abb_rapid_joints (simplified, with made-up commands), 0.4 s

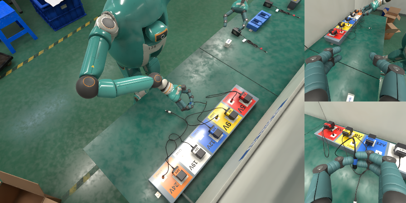R joints 75 73 -82 125 -163 42 -13, 528 -149 955, 75 38 -54, 48 -88 5, 3, tips 0 -12 128, 12 8 130, -12 10 130. L joints -1 84 13 100 -40 68 -161, 401 360 1044, 30 -81 -50, -94 -35 0, 68, tips 0 43 145, 12 -42 146, -12 -42 146. Torso joints 479. Base. Camera 745 -630 1841, -37 34 -86, 72 69 -3
T_ROB_R: MoveAbsJ [74.7,73.3,-81.9,125.5,-163.0,41.7,-12.9], v10, fine, tool0;
T_ROB_R: g_MoveTo 3.2;
T_ROB_R: Set_thumb [0.0,-11.5,128.5];
T_ROB_R: Set_index [11.5,8.0,130.2];
T_ROB_R: Set_middle [-11.5,9.6,130.4];
T_ROB_L: MoveAbsJ [-0.6,84.0,12.8,99.9,-39.9,67.5,-161.2], v10, fine, tool0;
T_ROB_L: g_MoveTo 67.5;
T_ROB_L: Set_thumb [0.0,42.8,144.8];
T_ROB_L: Set_index [11.5,-41.9,146.3];
T_ROB_L: Set_middle [-11.5,-41.7,146.1];
Set_torso [479.0];
Set_base [0.0,0.0,0.0];

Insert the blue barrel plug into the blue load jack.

T_ROB_R: MoveAbsJ [45.1,66.3,-49.5,120.9,-164.0,38.4,-33.7], v400, fine, tool0;
T_ROB_R: g_MoveTo 0.0;
T_ROB_R: Set_thumb [0.0,4.1,118.1];
T_ROB_R: Set_index [11.5,-4.2,122.0];
T_ROB_R: Set_middle [-11.5,-4.1,122.3];
T_ROB_L: MoveAbsJ [-0.5,84.0,12.5,99.9,-39.9,67.5,-161.2], v10, fine, tool0;
T_ROB_L: g_MoveTo 68.1;
T_ROB_L: Set_thumb [0.0,42.4,144.8];
T_ROB_L: Set_index [11.5,-41.6,146.3];
T_ROB_L: Set_middle [-11.5,-42.0,146.2];
Set_base [0.0,-0.1,0.0];
